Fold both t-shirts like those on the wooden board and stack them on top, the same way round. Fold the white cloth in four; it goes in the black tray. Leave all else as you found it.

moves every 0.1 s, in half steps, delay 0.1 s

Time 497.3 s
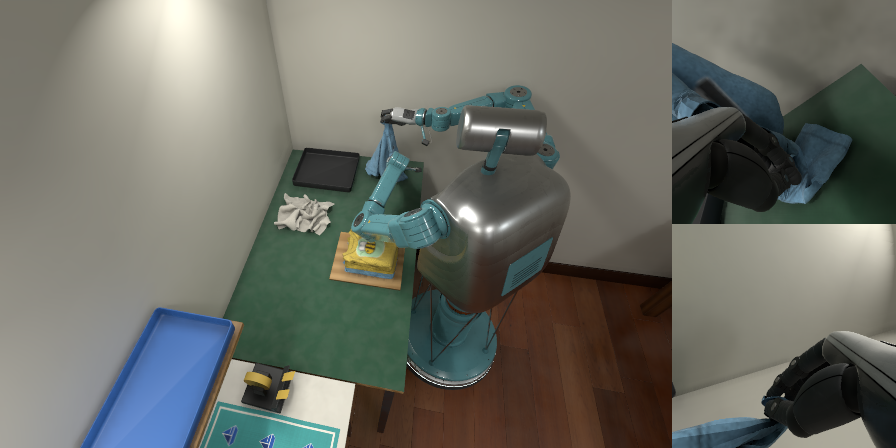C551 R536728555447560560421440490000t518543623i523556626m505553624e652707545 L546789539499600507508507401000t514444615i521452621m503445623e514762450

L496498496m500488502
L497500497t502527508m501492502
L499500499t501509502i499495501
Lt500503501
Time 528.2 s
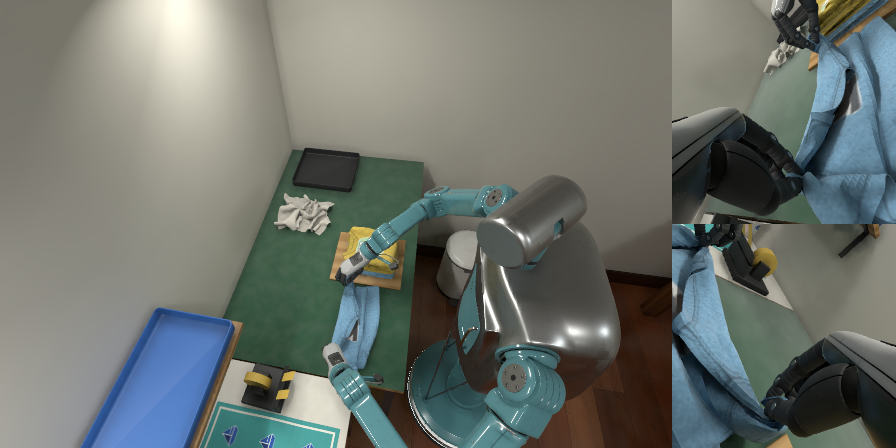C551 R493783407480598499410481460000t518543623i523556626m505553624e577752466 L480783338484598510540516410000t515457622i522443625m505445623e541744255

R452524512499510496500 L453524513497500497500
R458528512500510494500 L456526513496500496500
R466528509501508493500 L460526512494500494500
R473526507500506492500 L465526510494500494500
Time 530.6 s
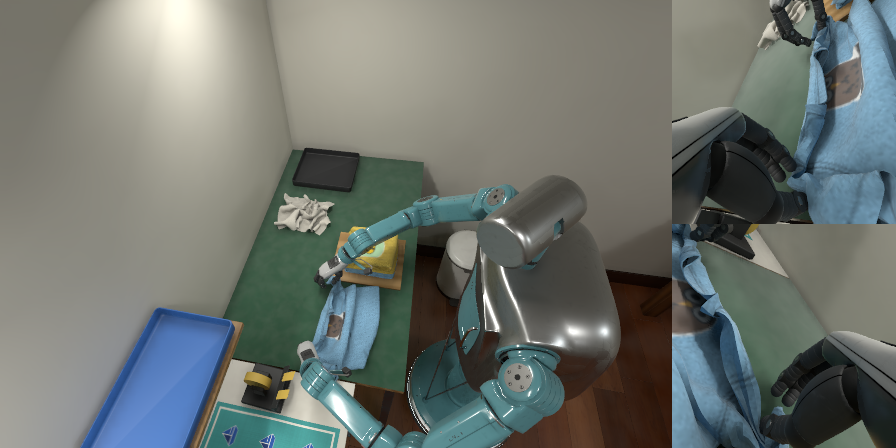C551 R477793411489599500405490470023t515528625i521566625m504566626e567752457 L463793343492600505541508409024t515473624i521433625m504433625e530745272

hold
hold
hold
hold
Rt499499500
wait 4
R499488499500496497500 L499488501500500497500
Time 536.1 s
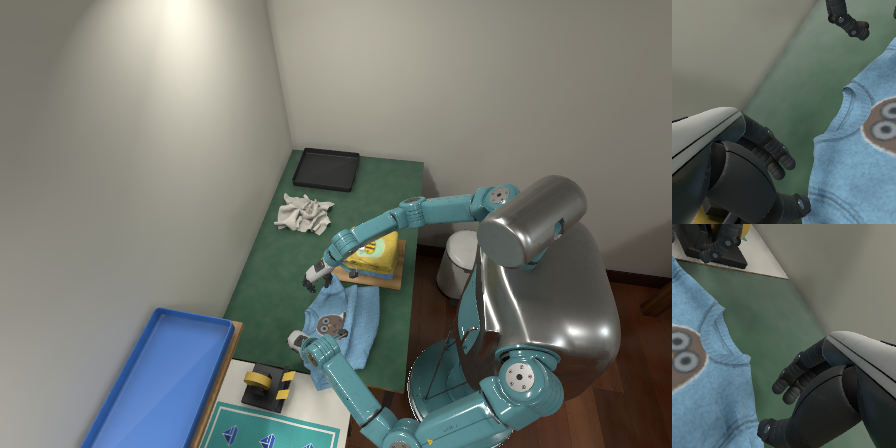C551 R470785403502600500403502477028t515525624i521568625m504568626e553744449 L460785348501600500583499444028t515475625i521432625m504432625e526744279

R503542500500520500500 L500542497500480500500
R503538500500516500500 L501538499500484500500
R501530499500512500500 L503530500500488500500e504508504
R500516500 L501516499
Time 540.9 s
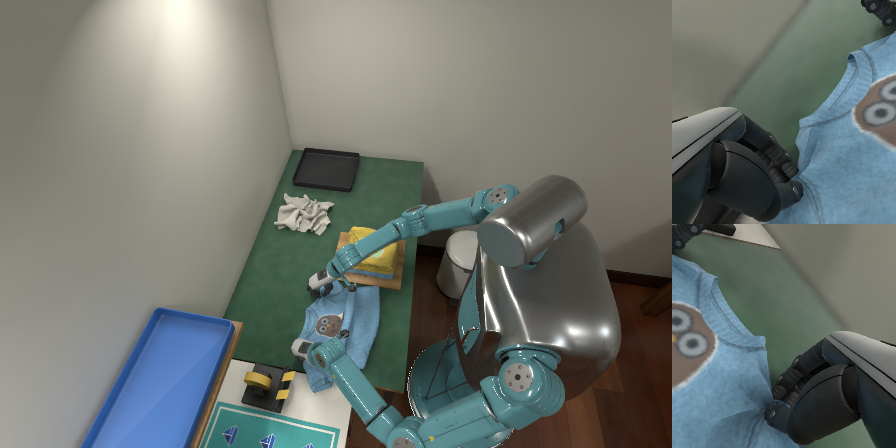C551 R471797403501600500400501492004t516539622i521558624m504560624e556750445 L461797347501600500590499457005t516462622i521443624m504441625e529749281

R503506500t499494501i500503501m500501500 Lt500504501i500497501m500499500
Rt499494502m500501501 Lt500504502m500499501
Rt499493502i500502501 L503508497t500505502i501496501
Rt500495501i500503501m500501500 Lt500503501
Rt500504499i500497499m500498499 Lt500496499i500503500m500503499
Rt501511497i500493498m500495498 Lt501488496i499508498m500505498
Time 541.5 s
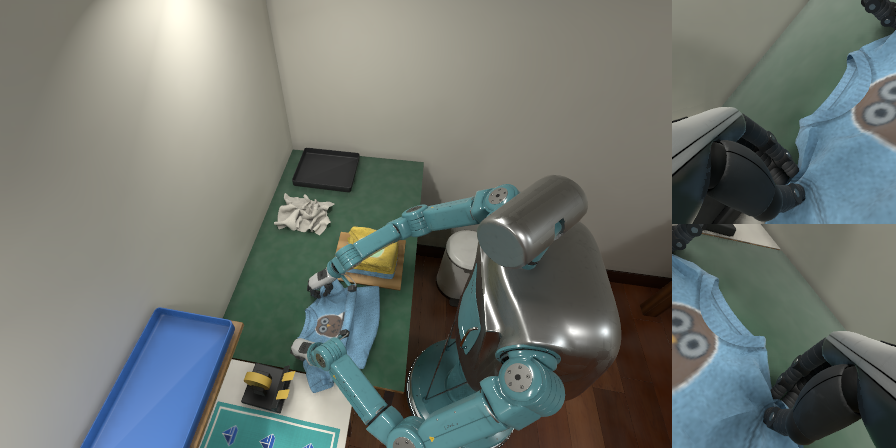C551 R471797402501600500400501492008t515537623i521559625m504560625e556750445 L461797347501600500590499457008t516464623i521442624m504440625e529749281

Rt502516495i500490497m500493498 Lt501485494i499510496m500506497
Rt502514495 L503508497t501487495i500510496m500505498
R504506501t502513495i499490497
Rm501496499
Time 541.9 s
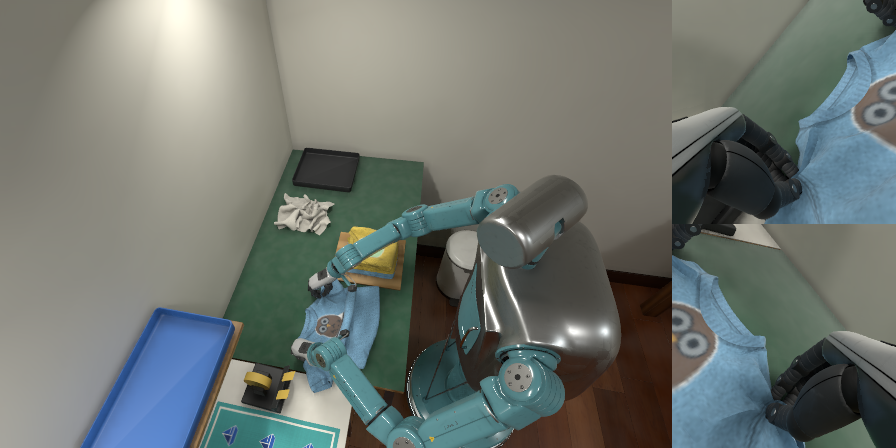C551 R471797403501600500400501492001t516541622i521557624m504557624e556750445 L461797347501600500590499457000t516458622i521443624m504444624e529749281

Rm501496498 Lt501488496
Rt502513495i500489496m501495498 L504508499m500504499
Li499511496
Lt501488495
R503508500t501514495 Lm501505498
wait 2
Rt501514494i499488496m500495498
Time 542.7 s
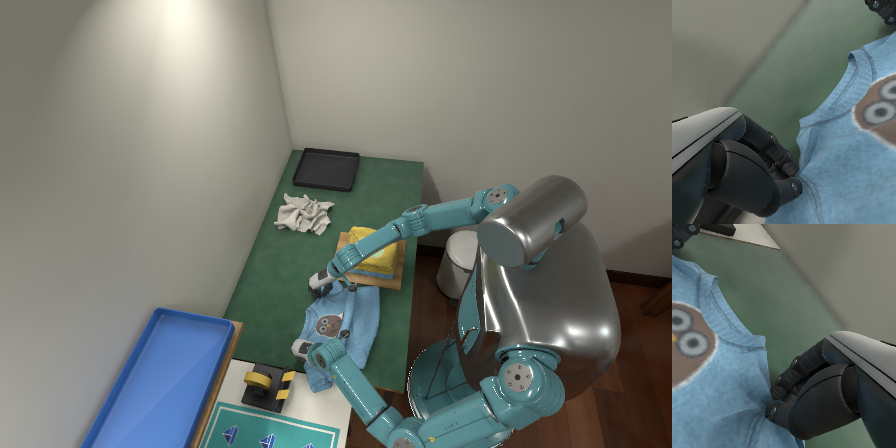C551 R472797403501600500400501492000t516542623i522557625m505556625e556750445 L461797347501600500590499457000t516458622i522443625m505445624e530749281

hold
Lt501487495
Rm500494498
Li499512496
R503508500t501515494 L503506500
R503502500500500500500 L503502500499500501500
R504494499501500501500 L504494499500500503500
R506484500503500506500i499488495 L506484500500500506500
R504476501503500508500 L504474499501500507500i498512496
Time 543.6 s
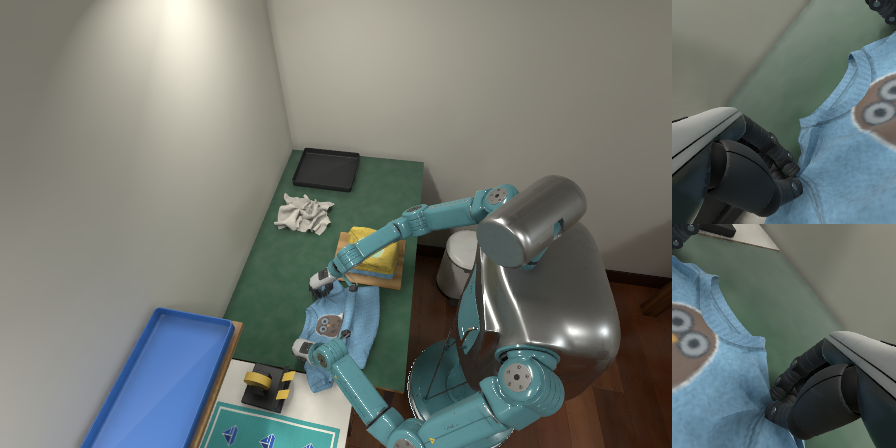C551 R472796402500600500400500492000t516541623i522557625m504555625e557751446 L462796347499600500590500457000t516458622i522444625m505445624e530749280

R503472500501500510500 L503470500503500508500
R503470500500498511500 L504470499501502510500t501487495m500503499
R504470499500498511500 L506470500503502511500i499512495m500503499
R506472500501498510500 L506470500503502511500t502486494
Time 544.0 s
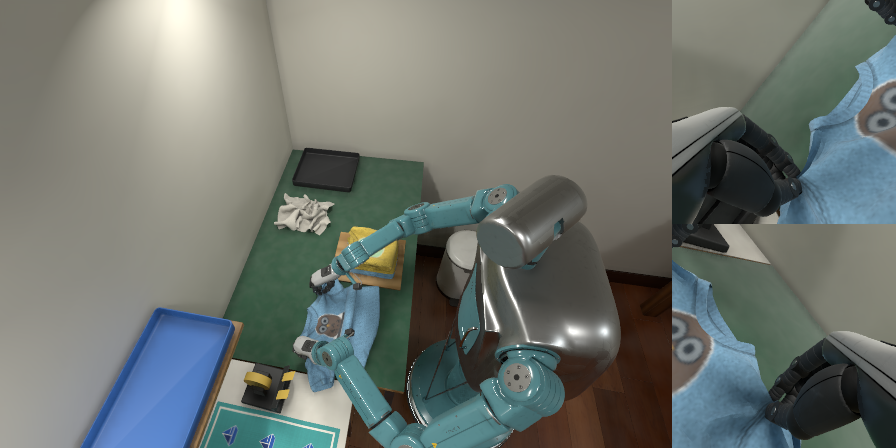C551 R473790402492600501401492491000t516541623i522557625m504556625e558751448 L462790347493600501590507456000t515458623i521445625m505447623e531749277

R504474499500498508500 L504474499503502508500
R504476499500498508500 L504478499503502508500
R504482499500500508500 L504484499
R503488500500500506500 L503488500501500504500
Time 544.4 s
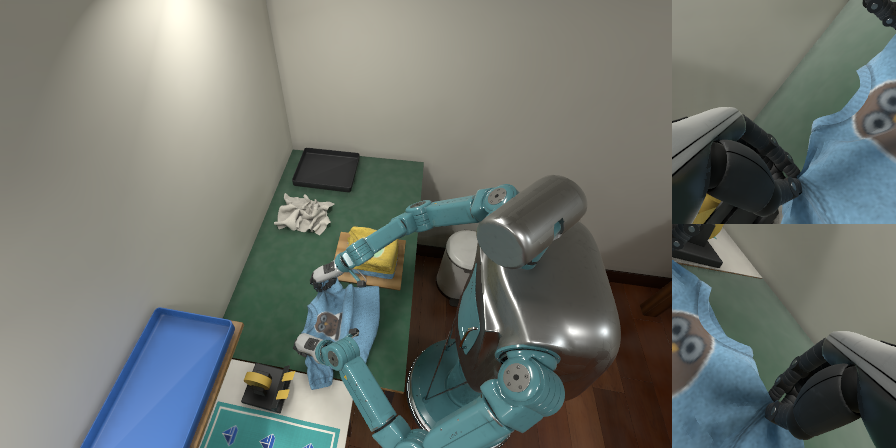C551 R473785402486599501401486490000t516541623i522557625m504556625e560751450 L463785347486599504588514455000t516458622i521445625m505448624e532749274

hold
R500498500 L500498500
hold
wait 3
R500496500 L500496500
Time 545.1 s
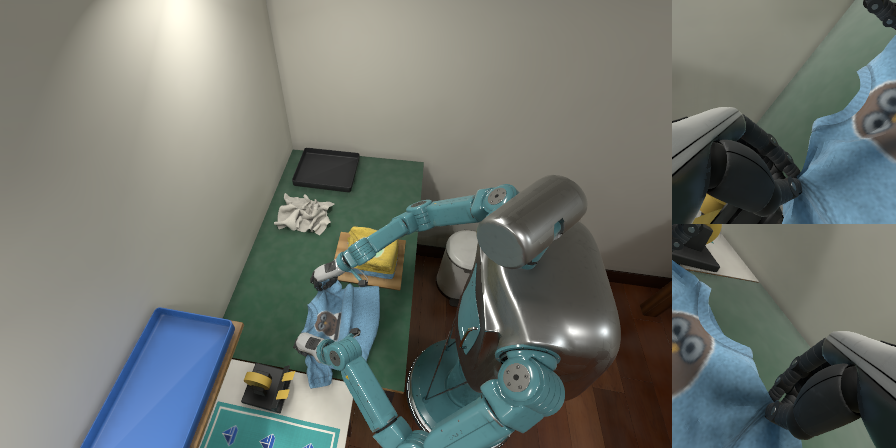C551 R473784402484599501402484490000t516541623i522557625m504556625e561751451 L463784347485599504588516456000t516458622i521445625m505448624e532749273

R500484500501500501500e507496487 L500484500501500501500e510496507
R500466500e514486477 L500466500e518486513
R501452499e515474473 L503452500e520474517
R501446501e513468476 L503446500499500501500e516468515
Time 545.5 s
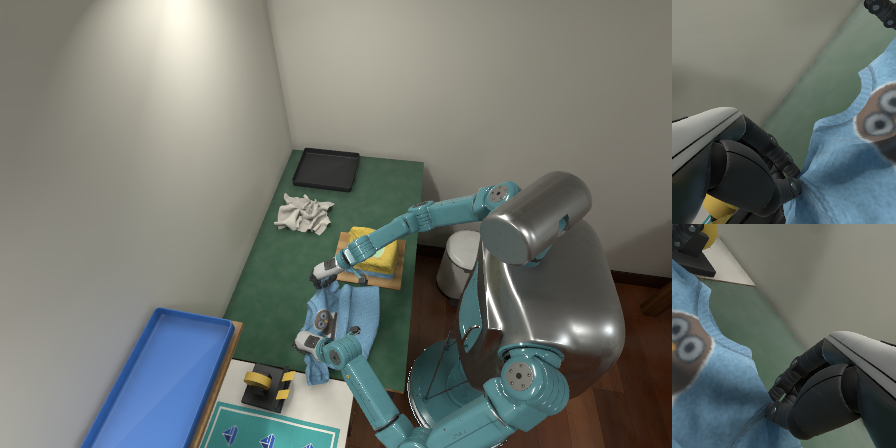C551 R473778402483599502402484490000t516541623i522557625m504556625e562750449 L463778347484599505588516456000t516458622i521445625m505448624e534748275

R499450501e510466479 L500450500e513464515
R500456500e510464482 L499456501e513464513
R500458500e510462484 L500458500e511462511
R500460500e510462484 L500460500e511464511
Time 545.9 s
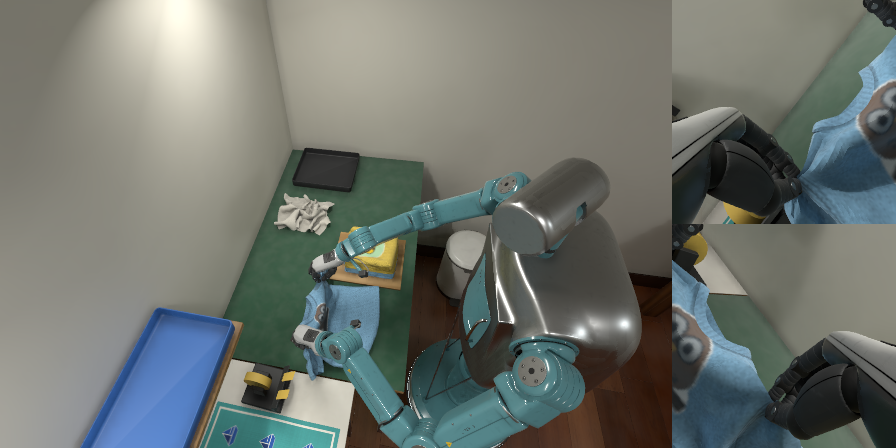C551 R473768402483599502402484490000t516541623i522557625m504556625e564742444 L463768347483599504588517456000t516458622i521445625m505448624e537740278

R500460500e508464483 L500462500e511464511
R500462500e508464483 L500460500e511464511
R500462500e510464482 L500460500e511466514
R500466500e511466480 L500468500e516468515
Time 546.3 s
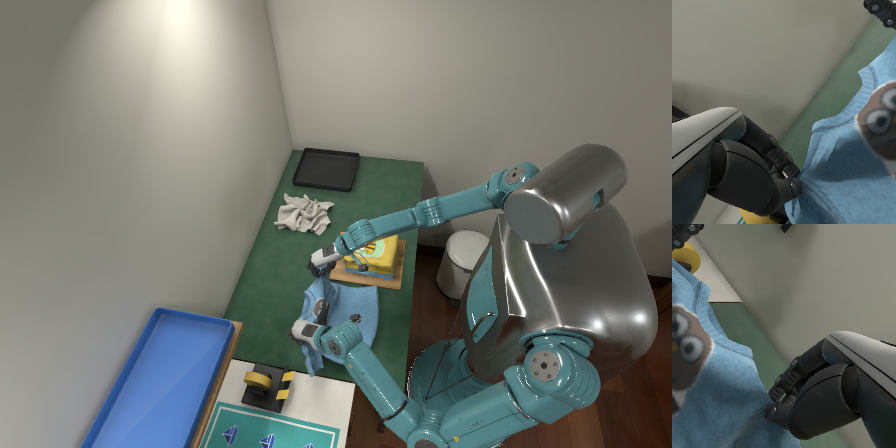C551 R473759402484599502402484490000t516541623i522557625m504556625e566735441 L463759347483599504588517456000t516458622i521445625m505448624e539732280

R500482500e511476480 L500482500e516478515
Re507492484 Le509492511
hold
hold
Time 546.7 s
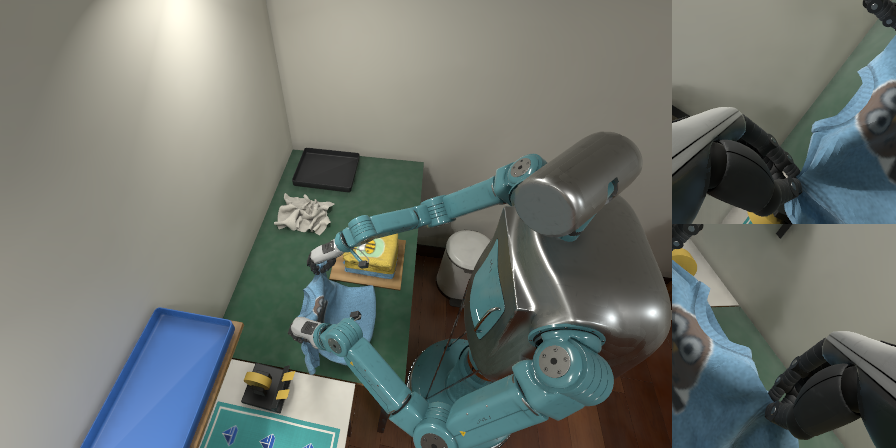C551 R474756402484599502402484490000t516541623i522557625m504556625e568730437 L463756347484599504588517456000t516458622i521445625m505448624e542728283

L500498500500500500500
L500498500
hold
hold
hold
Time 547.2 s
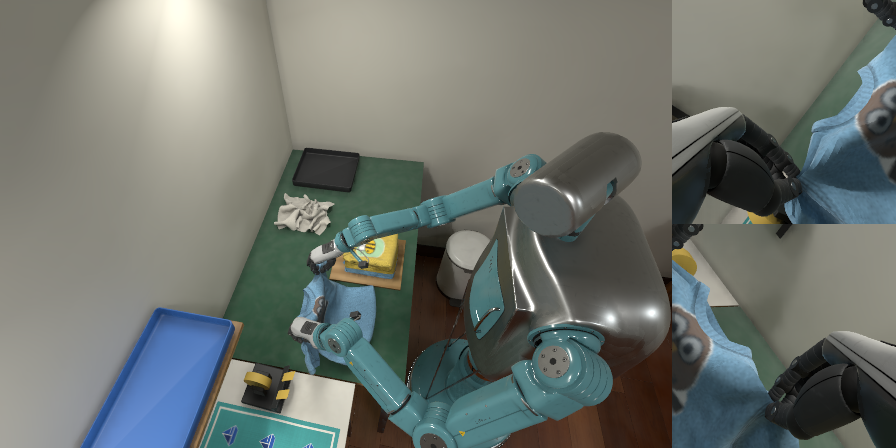C551 R473756402483599502402484490000t516541623i522557625m504556625e568730437 L463756347484599504588516456000t516458622i521445625m505448624e542728283

hold
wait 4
R501482501501498504500 L500482500501502504500
R501462501503496511500 L500462500503504511500
R501444504504494518500 L500444500504506518500
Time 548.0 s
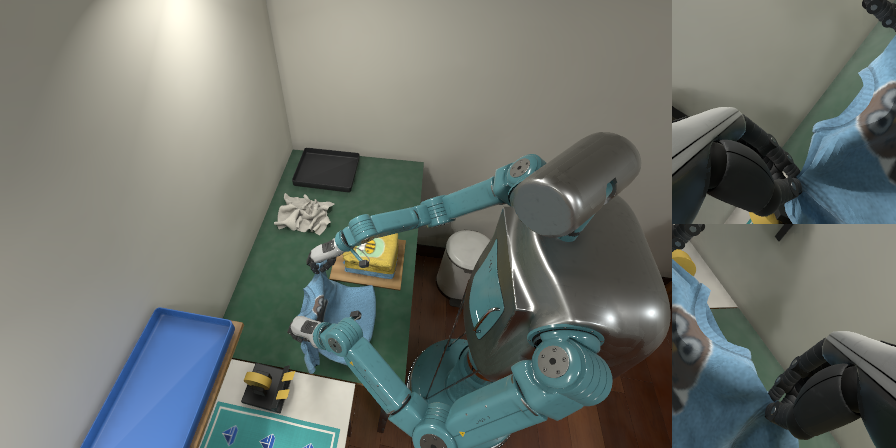C551 R473754402481598502402482489000t516541623i522557625m504556625e568730437 L463754347482598505587519455000t516458622i521445625m505448624e542728283

R500434506504492524500 L500432500503508523500
R499426507504492524500 L497428503504510524500
R497426509506492525500 L496428504506510525500
R493428510506492525500 L493430504504508527500
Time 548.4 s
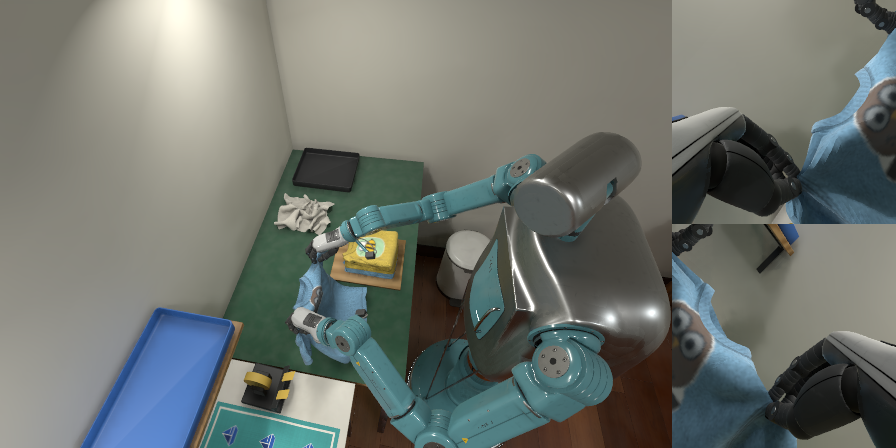C551 R473740404465594504407466483000t516542623i522557625m504556625e569729441 L462740348466594509580534451000t516458622i521445625m505448624e542727279

R493430510506490525500m500494497 L492430506503508525500
R489428511506490525500 L486426509503508525500
R482428513507492524500 L480426511503508525500
R473428516509492525500 L475428514503508525500
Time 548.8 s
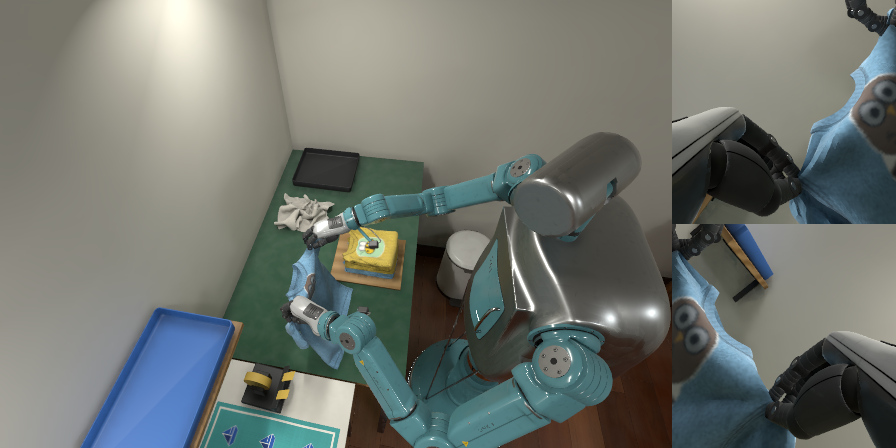C551 R470724406448585505416451475000t516542623i522557625m504555625e570727446 L459724349450585514569549447000t516457622i521445625m505448623e541725277

R468430516509492525500 L468432516502510527500
R463440517509492525500 L463440517502508527500
R459452519507492524500 L459452519502508527500
R452464520506494523500 L453464519503506523500
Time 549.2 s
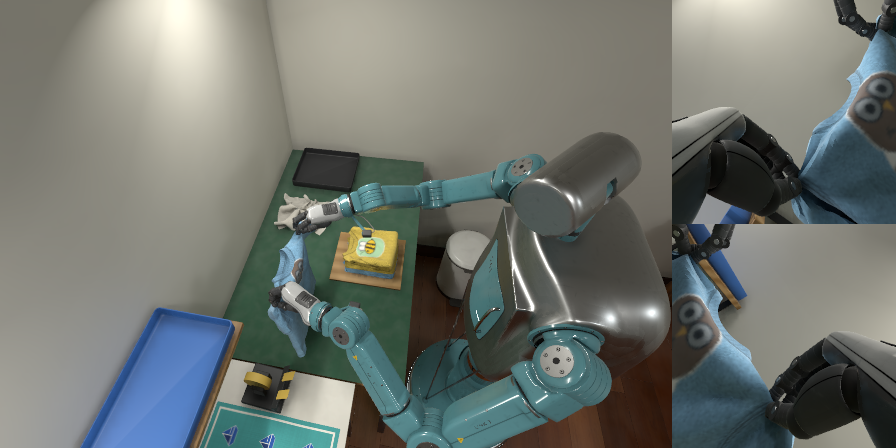C551 R462710409433574507428439467000t516542623i522557625m504555625e567723449 L452710353436574518556562444000t516457622i521444625m505448623e537721278

R446474520504498521500 L448474519503502520500
R444482517503500517500 L442484519503500517500
R444488517502500516500 L444488517504500516500
R452494514501500513500 L452494514504500513500
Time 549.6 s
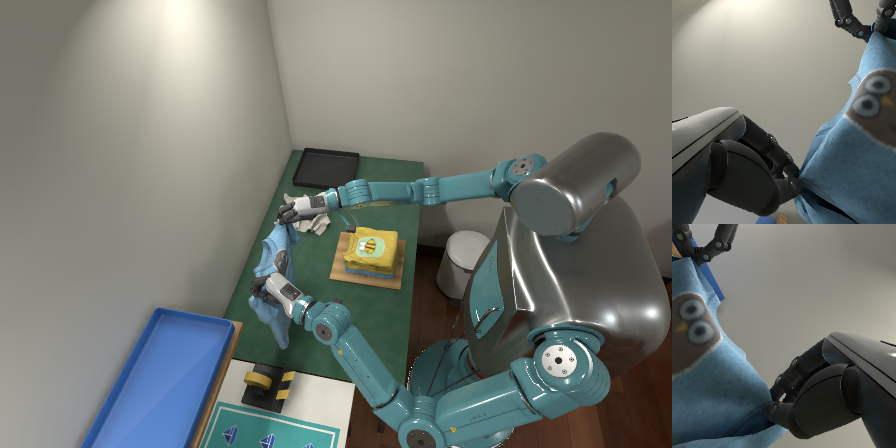C551 R451705413424565507437431464000t516542623i522557625m504555625e563719448 L440705357427565520546569444000t516457622i521444625m505449623e533718284

R465498510501500510500 L465498510501500510500
R483500506 L482500504
R494500503
L500500500
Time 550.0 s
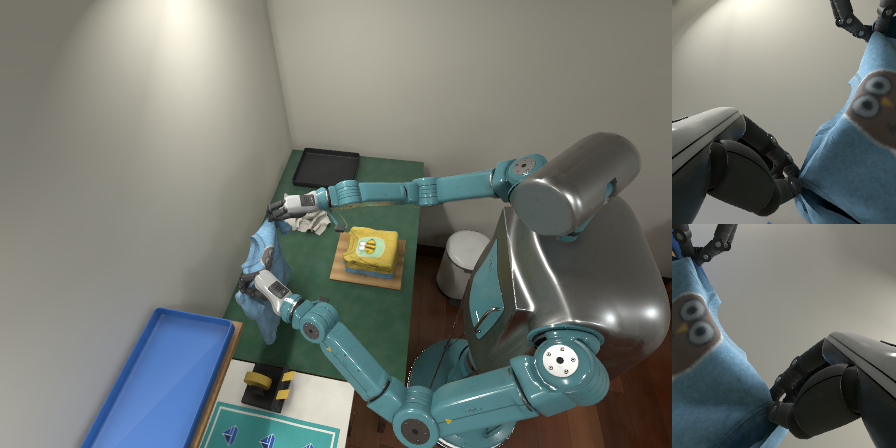C551 R444704415421560508442427464000t516542623i522557625m504555625e560717446 L433704358423560521542572445000t516457622i521444625m505450623e530716288

hold
hold
hold
hold
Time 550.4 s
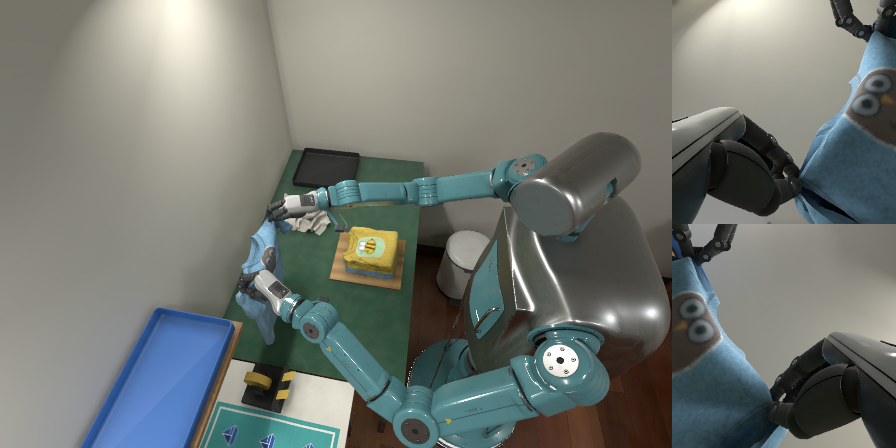C551 R444704415420560508442427464000t516542623i522557625m504555625e560717446 L433704358423560521542572445000t516457622i521444625m505450623e530716288

hold
hold
hold
hold
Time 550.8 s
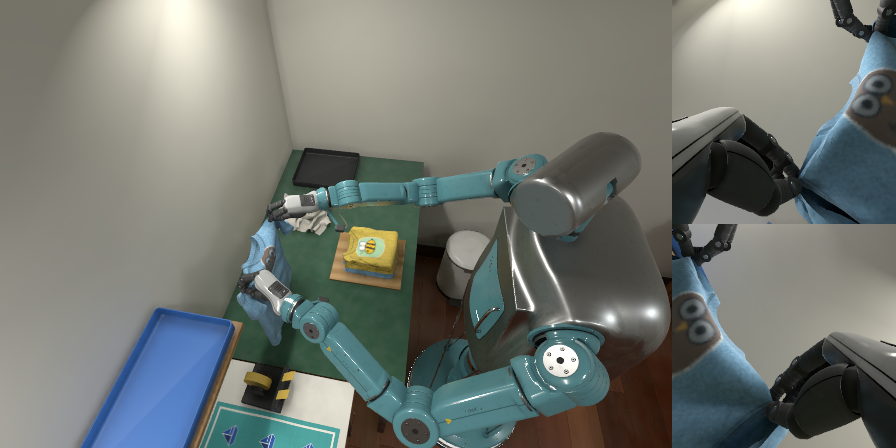C551 R444704415421560508442427464000t516542623i522557625m504555625e560717446 L434704358423560521542572445000t516457622i521444625m505450623e530716288

hold
hold
hold
hold
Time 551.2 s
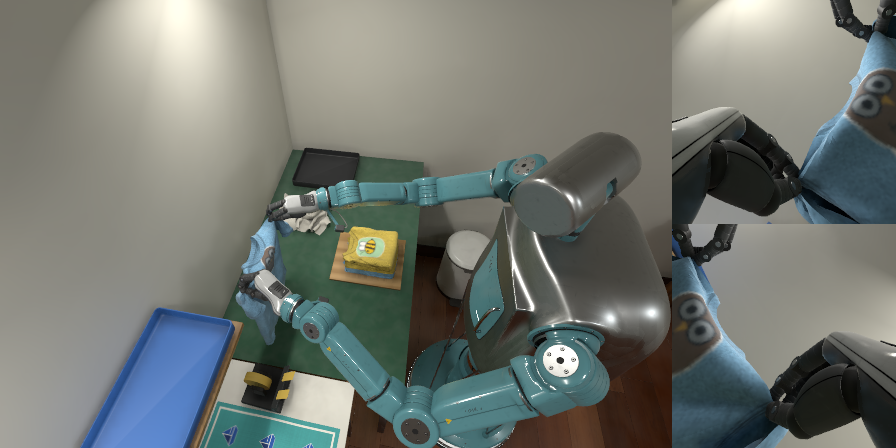C551 R444704415421560508441427464000t516542623i522557625m504555625e560717446 L434704358423560521542572445000t516457622i521444625m505450623e530716288

hold
hold
hold
hold
